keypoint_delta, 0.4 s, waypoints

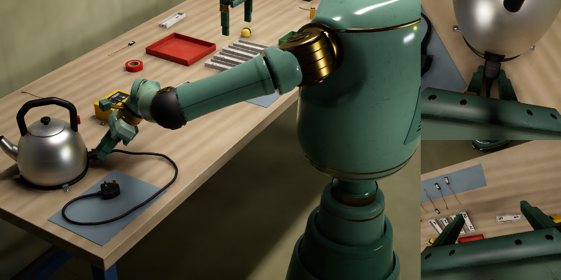R 61 741 1789, 0 100 0, -57 0 -82, 110. L -322 967 1460, -63 76 -17, -24 1 97, 27. Base. Camera 1006, -1 54 84, 100 2 0

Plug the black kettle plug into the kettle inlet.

R499500500 L479499494505500474492501527 B500500500
